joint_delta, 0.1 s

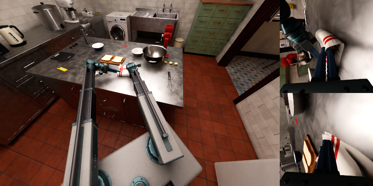R joints 12 85 86 -11 -34 -76, 796 -354 19, 78 -28 -55, -52 20 -83, 0. L joints -13 191 191 64 -96 4, 737 -213 47, -31 -84 -44, 4 45 -89, 2. Torso joints 562. Camera 26 -38 606, 54 -31 -78, -49 -87 0

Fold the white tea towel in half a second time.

R500501501503489497500 L500500500500499501498
